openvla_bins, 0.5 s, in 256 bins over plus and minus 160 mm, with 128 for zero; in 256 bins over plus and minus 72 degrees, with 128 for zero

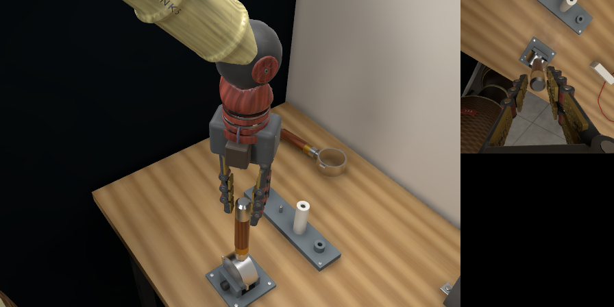R 20 82 750, 0 73 68, 96 20 -21, 33. Base. Camera 805, 0 -73 -69

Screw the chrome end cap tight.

128 127 128 128 51 55 64 128 128 128
